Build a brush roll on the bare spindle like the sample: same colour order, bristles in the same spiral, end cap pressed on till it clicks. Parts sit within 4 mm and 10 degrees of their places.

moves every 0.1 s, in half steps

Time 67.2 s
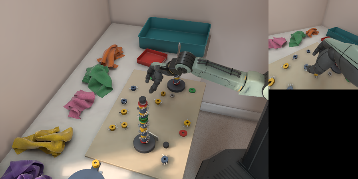C542 R511701483459591492480500598033t520521649i519592650m508552589r487549579e625660429

R399510487498472502500
R399512483500472502500
R402512479500472502500
R405516469500470502500
R411520458500468502500
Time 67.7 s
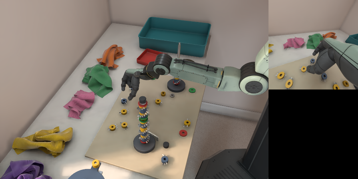C542 R482706475463590479452500588033t520521649i519592650m508552589r487549579e605656435

R422526446500470502500
R434530435500472502500
R452532423498474502500
R466536417497478504500
R482538419497484504500
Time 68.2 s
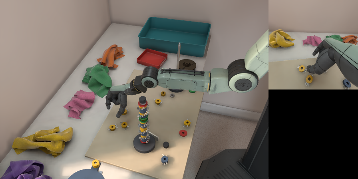C542 R468715454468590470432500573033t520521649i519592650m508552589r487549579e593652435

R495538429497488504500
R501536450497492504500
R500532472496496503500
R500518488
R500506498
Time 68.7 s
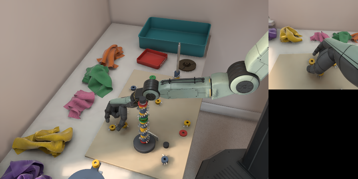C542 R468722444467588466428500570033t520521649i519592650m508552589r487549579e593652432

hold
R500500500
hold
hold
R497506504t500504500i500495500
R495514505t500505500i500494500
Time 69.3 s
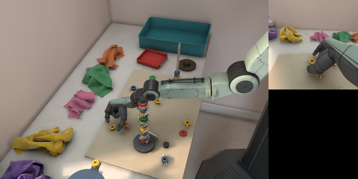C542 R467723444467588466428500570032t520521649i519592650m508552589r487549579e593652432

R495518507i500494500
R495518505t499505500i500493500
R497516504i501493500
R500514502t500505500i501493500
Rt500505500i501493500
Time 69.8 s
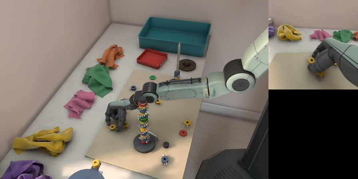C542 R466728445467588466428500570020t519528649i521581651m508552589r487549579e589650433

Rt500505500i500493500
Rt500506500i500493500
Rt500507499i501493499
Rt500503499i501497499
Rt500509498i501493498m500500499r500500499
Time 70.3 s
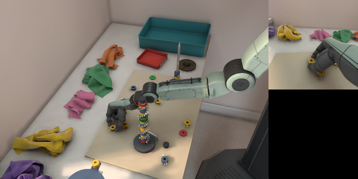C542 R467728445467588466428501570014t520530649i521574651m508552590r487549579e589650433

Rt501515496i502488496m500500496r500500496
R500500500t501519495i502484495
R500486500t501516496i502487496m500500496r500500496
R502466502t501513497i502488496m500500496r500500497
R511448511500504500500t501508499i501492498m500500496r500500497
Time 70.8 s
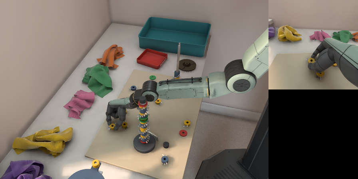C542 R467724446467588466429500570012t519532649i521573650m508553584r487549574e591651433

R523434527500506500500m500500496r500501497
R537428543500506500500t501509498m500500496r500501497
R549430557500506500500t501511497i501490497r500501497
R556436562500508500500t502513497i502488496m500500497r500501497
R560440564500508498500t502514497i502486496m500501497
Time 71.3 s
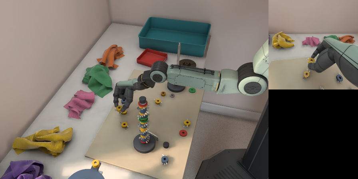C542 R477706458465588469434500575012t519532649i521574650m508553579r487550570e604656434

R562442565500506498500t502515496i502485495r500501498
R564442565500506500500t502517496i503484495m500501498r500501499
R566442563502508498500
R568444563500508498500
R569444561500506498500
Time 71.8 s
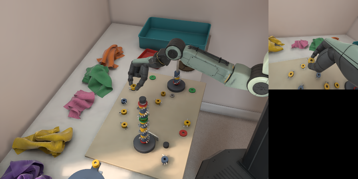C542 R495690476463589472439500579013t520532649i522574650m508554576r487551568e614658435

R569444559500506498500
R569442557
R571442556500504498500
R573442556500506498500
R574440554
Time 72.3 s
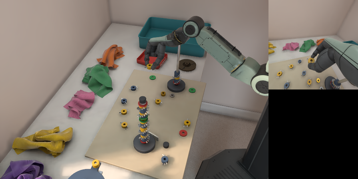C542 R512675490462589474443500582013t520532649i522574650m508554576r487551568e619659436

R572438550500502500500
R572436550500502500500
R572436550
R572442552
R577460556500502500500
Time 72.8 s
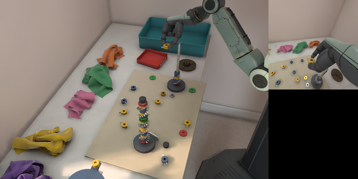C542 R534657506461589475445500583013t520532649i522574650m508554576r487551568e620658442

R581478559498504500500
R576496548498504500500
R568510535
R548512522500502500500
R529510512t503516496
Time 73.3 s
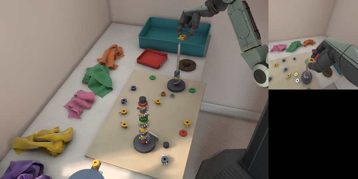C542 R553656517460588475447500585013t520532649i522574650m508554576r487551568e624658445

R513506506t503514497i501486496
R506502503500502498500t503509498i500491497r500501499
Rt502508499i500492498
Rr499500500
Rm500500501r500499501
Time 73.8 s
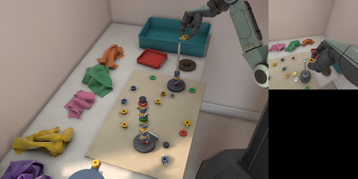C542 R555656518460588475448500585013t521532649i521574651m508554576r486552567e625658445

hold
hold
R491500495502498500500
R481500487
R478500485502500500500
R478502485502500502500
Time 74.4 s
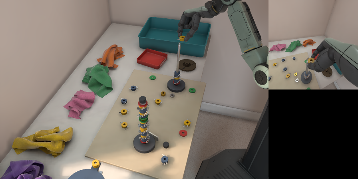C542 R552656516460589476447499585013t521532649i521574651m508554577r487551568e624658443

R481504487502498502500t500508498
R489506491
R495508495
R498510498
R500512500
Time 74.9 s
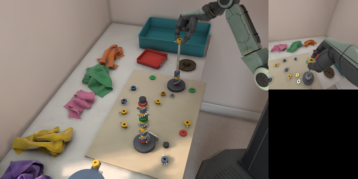C542 R549658514460588476447498585013t521532649i521574651m508554577r487551568e625659441

R500514500
R500516500
R500518500
R500530500
R500546500
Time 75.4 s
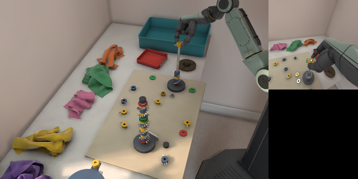C542 R549663514460588476447498585013t521532649i521574651m508554577r487551568e626659439

R500564500
R500578500
R500590500502502500500t500509498i502491497
R500596498t500511498i502489497
R500590500t500513497i502488496m500500499
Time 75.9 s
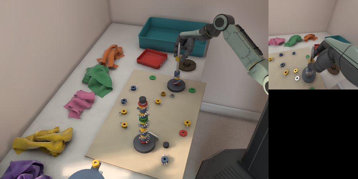C542 R549686514460588477447498585013t520531649i521573650m508554577r487551568e630660431

R500578500t501514497i502487496
R500560500t501515496i502485495
R500546500500500500500t501517496i502484495
R500530500t501515497i502486496r500501499
R502516500t501510498i502491497
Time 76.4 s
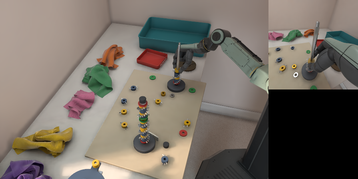C542 R549702514459588476447498585013t520532649i521573650m508554576r487551568e632660428

R502506500t501508498i501492498
R500502500m500500501r500500501
Rr500499501
hold
Rt500506499i501494498
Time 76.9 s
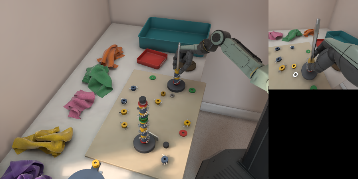C542 R549703514459588477447498585013t520531649i521574651m508554576r487551568e632660428

R500500500t500502500i500498500
R500502500t500499500i500501500r500501500
hold
Rt500499500i500501500
R500500500t500499500i500501500
R502496500t500497500i499503500
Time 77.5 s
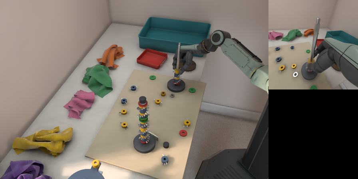C542 R549703514460588477447498585017t520529649i521576651m508554577r486552568e632660428

R511490506t500494499i499508499m500500502r500498503
R524482513t500492499i499511499m500498508r500498506
R538478515500496498500t500491500i499512500m500500506r500499506
R547476510503492496500i500509500m500497506r500499506
R550480484503490494500t500497500i500505500m500498505r500499505
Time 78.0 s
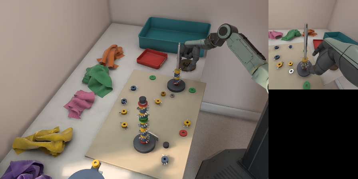C542 R558698517462589477444497583033t520519649i520591650m508552584r487550576e632660429

R544484455505486491500t500501500m500500506r500498505
R530494427508480489500
R512504407508474489500
R488514404505470491500
R463522410505466493500
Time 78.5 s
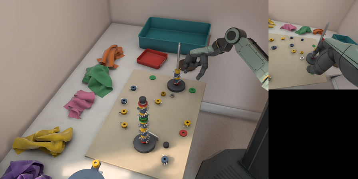C542 R562698494476594476426498568033t520520649i520592650m508553589r487548580e638660415

R441528424505464495500
R426530436503466496500
R414528444500468498500
R409524452500468500500
R407522458500470502500
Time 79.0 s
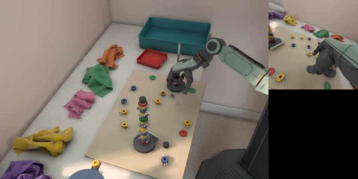C542 R542706478488595473409500541033t520520649i520592650m508553589r487548580e637660421

R402520459498472502500
R400516461498474502500
R400514461497476504500
R402514459497476504500
R402514459498478502500
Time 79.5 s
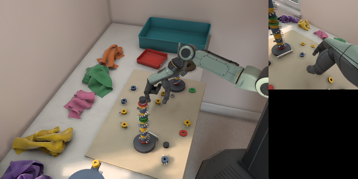C542 R516711466494595469402500517033t520520649i520592650m508553589r487548580e622659433

R402512459496480501500
R403512457496480501500
R403514457496480501500
R405518455496480501500
R417522459498484502500
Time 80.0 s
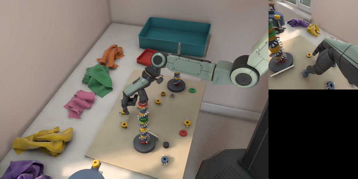C542 R490716453502594465400501497033t520520649i520592650m508553589r487548580e599653442

R428526464498486502500
R449530475498490502500
R467530488500494502500
R482520496
R492506499
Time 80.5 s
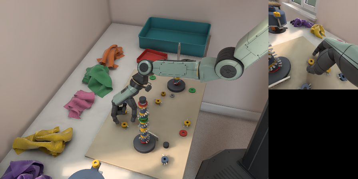C542 R480723448504593464400501490033t520520649i520592650m508553589r487548580e584646446

R498502500500500502500
R500500500
hold
hold
R498506500t500502500i500499500
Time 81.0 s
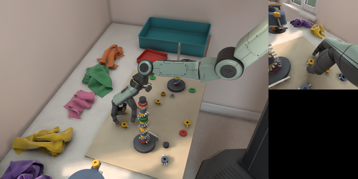C542 R480723449503593464400500490033t520520649i520592650m508553589r487548580e584646446

R496514499t500505500i500495500
R494518499
R496518499t500505500i500495500
R498516500t499504500i500495500
R500512500t499504500i500495500
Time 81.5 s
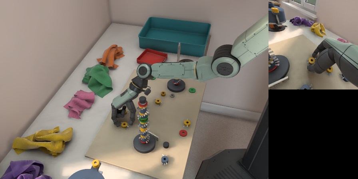C542 R479728448503593464400500490023t520527649i520585650m508553589r487548580e581643447

R500506500t499504500i500495500
R500502500t500504500i500495500
Rt500505500i501495500
Rt500505500i501495500
Rt500506500i501495500
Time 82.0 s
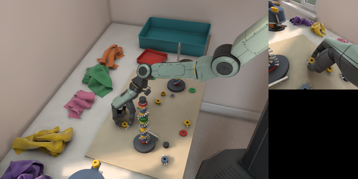C542 R479728449504593464400500490018t520528649i521577650m508553589r487548580e581643447

Rt499508499i500495500
Rt499508499i500495500
R498502500t500505499i500499500
R498488500t500510498i501493498m500500499r500500499
R500472500t501516496i502488496m500499496r500500496
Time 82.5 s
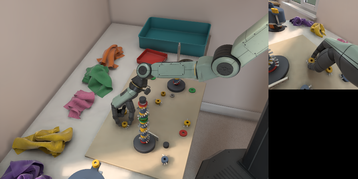C542 R479727449504593464400500490014t520531649i521576651m508553589r487548580e581643447

R509454507500506500500t501513497i502488496
R520440519500510500500t501508498i501493498m500500496r500500496
R530432532500512500500t501509498i501491497m500500496r500500497
R539430543500514500500t501511498i502489497m500500496r500500497
R546432550500516500500t501513497i502487496m500500496r500501497
